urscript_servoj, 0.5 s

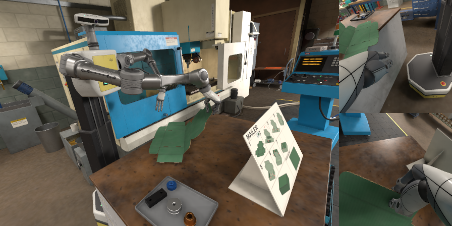R joints 75 23 -71 66 67 -62 56, 779 17 1050, -27 17 -95, 96 14 -25, 0, tips 17 41 133, 26 55 135, 6 56 134, -11 56 131. L joints 4 97 -52 125 115 -35 -62, 249 433 913, -31 -1 -95, -33 94 10, 38, tips 30 -104 101, 28 -151 109, 5 -165 111, -19 -156 106. Torso joints 874. Base. Camera 867 -887 1404, -33 87 -36, 94 32 -9
servoj([1.3080, 0.4028, -1.2426, 1.1456, 1.1695, -1.0815, 0.9828]) # right
rq_move(255) # right
set_thumb([0.017, 0.041, 0.133]) # right
set_index([0.026, 0.055, 0.135]) # right
set_middle([0.006, 0.056, 0.134]) # right
set_ring([-0.011, 0.056, 0.131]) # right
servoj([0.0676, 1.7006, -0.9135, 2.1802, 2.0145, -0.6161, -1.0767]) # left
rq_move(162) # left
set_thumb([0.030, -0.104, 0.101]) # left
set_index([0.028, -0.151, 0.109]) # left
set_middle([0.005, -0.165, 0.111]) # left
set_ring([-0.019, -0.156, 0.106]) # left
set_torso([0.874])
set_base([0.000, 0.000, 0.0000])

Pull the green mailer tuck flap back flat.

servoj([1.2630, 0.4983, -1.2336, 1.2697, 1.0790, -1.1317, 1.1792]) # right
set_thumb([0.017, 0.070, 0.119]) # right
set_index([0.021, 0.038, 0.127]) # right
set_middle([0.006, 0.049, 0.130]) # right
set_ring([-0.011, 0.048, 0.127]) # right
servoj([0.0673, 1.6990, -0.9127, 2.1760, 2.0184, -0.6187, -1.0813]) # left
set_index([0.029, -0.154, 0.105]) # left
set_base([0.000, 0.000, -0.0001])
